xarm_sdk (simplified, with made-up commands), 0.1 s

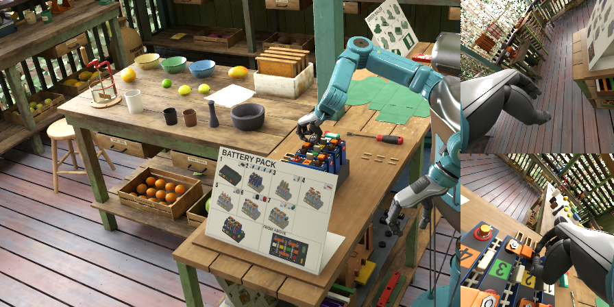R 516 -284 1031, 0 0 -100, 59 -80 0, 2, tips 13 34 107, 19 58 109, 7 44 64. L 450 432 1195, 0 0 -100, -100 -1 0, 43, tips 15 -18 125, 21 -76 126, 5 -76 126. Base. Camera 882 1382 2036, -4 -86 -51, -98 12 -12
right.set_servo_cartesian([515.7, -284.0, 1030.6, 179.9, -0.2, 36.5])
right.set_gripper_position(18)
right.move_thumb(13.4, 33.7, 106.9)
right.move_index(19.3, 57.6, 108.8)
right.move_middle(6.6, 43.8, 63.7)
left.set_servo_cartesian([449.6, 431.6, 1195.1, -179.8, 0.2, -89.6])
left.set_gripper_position(379)
left.move_thumb(15.4, -17.7, 124.7)
left.move_index(21.1, -75.5, 125.7)
left.move_middle(4.8, -75.6, 125.9)
base.move(0.0, 0.0, 0.0)

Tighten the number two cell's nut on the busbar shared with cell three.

right.set_servo_cartesian([514.6, -284.4, 1029.6, 179.9, -0.2, 32.5])
right.set_gripper_position(0)
right.move_thumb(20.5, 54.1, 94.4)
right.move_index(23.2, 38.0, 95.2)
right.move_middle(6.6, 44.6, 63.2)
left.set_servo_cartesian([449.1, 431.3, 1195.3, -179.8, 0.1, -89.6])
left.move_thumb(15.3, -17.9, 124.8)
left.move_index(21.0, -75.6, 125.6)
base.move(0.0, -0.2, 0.0)
